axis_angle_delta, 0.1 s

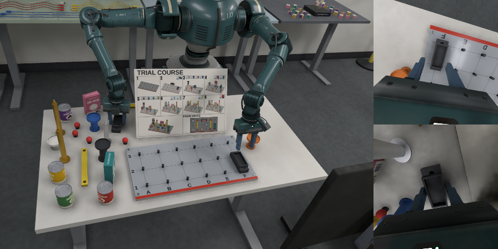R 281 -468 19, 0 0 -100, 26 96 0, 48. L 604 6 104, 21 0 -98, 1 -100 0, 52. Base. Camera 1332 -577 934, -70 30 -65, 29 95 12

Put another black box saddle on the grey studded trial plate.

right position: 0.0 0.0 -0.1; rotation: -0.08 -0.96 -0.28 0.2; gripper: 2.6
left position: 0.0 0.0 0.0
base: 0.0 0.0 0.0
